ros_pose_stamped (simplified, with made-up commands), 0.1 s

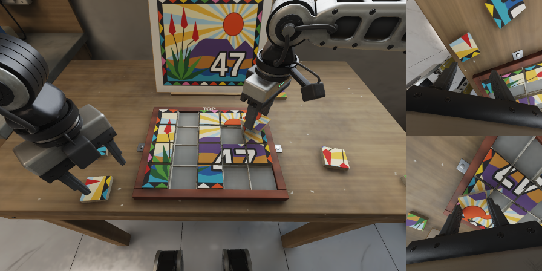R 409 -134 67, -1 0 -100, -70 71 1, 51. L 271 187 68, -5 -6 -100, 77 -64 0, 66. Base. Head -1 53. Camera 115 -1 386, 61 -1 -80, -2 -100 0
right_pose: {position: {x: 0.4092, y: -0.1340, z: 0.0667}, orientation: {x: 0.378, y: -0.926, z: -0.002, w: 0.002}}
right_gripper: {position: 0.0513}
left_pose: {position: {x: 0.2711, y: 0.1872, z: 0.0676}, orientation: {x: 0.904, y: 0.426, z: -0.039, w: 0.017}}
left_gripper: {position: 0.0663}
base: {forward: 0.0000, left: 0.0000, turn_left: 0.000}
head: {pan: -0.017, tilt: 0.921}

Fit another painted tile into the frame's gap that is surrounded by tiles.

right_pose: {position: {x: 0.4064, y: -0.1220, z: 0.0667}, orientation: {x: 0.304, y: -0.953, z: -0.002, w: 0.002}}
right_gripper: {position: 0.0462}
left_pose: {position: {x: 0.2705, y: 0.1941, z: 0.0686}, orientation: {x: 0.936, y: 0.350, z: -0.046, w: 0.016}}
